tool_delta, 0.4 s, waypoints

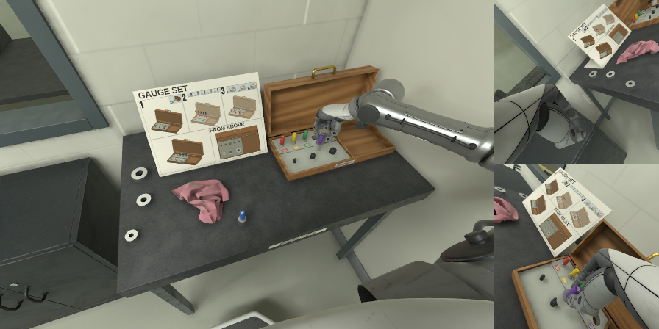R 256 539 573, -4 100 1, -74 -4 67, 3, tips 16 36 134, 18 62 135, 7 48 68, -11 46 60. L -569 480 156, 1 100 3, -12 4 -99, 0, tips 17 -39 135, 17 -61 136, 7 -47 80, -11 -44 71. Base. Head -18 50. Camera 670, 0 77 64, 100 0 0

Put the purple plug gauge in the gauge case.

R375513505500496556497t502517495i502484494m500499500r500500500 L500500500t500500500i500500500m500500500r500500500 B500500500
